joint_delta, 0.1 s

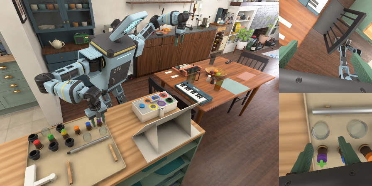R joints 95 92 -77 115 90 -88 36, 357 -496 108, 1 0 -100, -23 -97 0, 52. L joints 3 129 31 87 127 -100 16, 425 440 389, 0 0 -100, 0 -100 0, 110. Torso joints 463. Base. Camera 899 -830 756, -47 66 -58, 81 59 1

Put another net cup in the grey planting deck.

R482560499464511523411500 B500500500
